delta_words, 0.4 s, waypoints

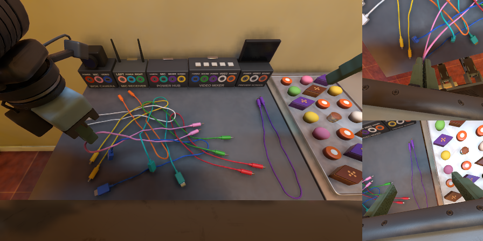R 348 179 223, -1 94 35, 100 0 0, 110. L -185 256 141, 0 100 0, 87 0 -49, 3. Base. Head 0 55. Camera 428, 0 82 57, 100 0 0

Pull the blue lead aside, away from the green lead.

R right 0 L left 17 up 90 away 12 tipaway 3 ccw 9 tipright 2 close 3 B500500500 E500500
